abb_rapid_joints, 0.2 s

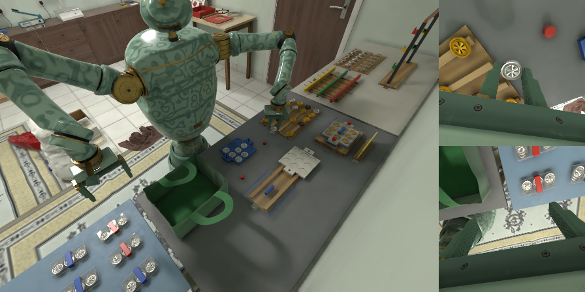R joints 22 132 -30 127 138 -67 30, 310 -456 215, 0 0 -100, 0 -100 0, 110. L joints 102 58 -115 119 104 -83 41, 414 270 51, 0 0 -100, -71 -71 0, 32. Torso joints 291. Base. Camera 811 -423 741, -53 44 -73, 68 73 -6
T_ROB_R: MoveAbsJ [21.7,132.4,-30.4,127.1,138.0,-67.2,30.3], vmax, fine, tool0;
T_ROB_R: g_MoveTo 110.0;
T_ROB_L: MoveAbsJ [102.4,58.3,-115.3,119.2,103.9,-82.6,41.0], vmax, fine, tool0;
T_ROB_L: g_MoveTo 32.3;
Set_torso [291.0];
Set_base [0.0,0.0,0.0];

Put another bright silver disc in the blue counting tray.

T_ROB_R: MoveAbsJ [21.9,132.4,-30.5,127.1,138.2,-67.3,30.2], vmax, fine, tool0;
T_ROB_L: MoveAbsJ [102.2,48.9,-115.0,119.9,103.8,-82.0,50.8], vmax, fine, tool0;
T_ROB_L: g_MoveTo 29.8;
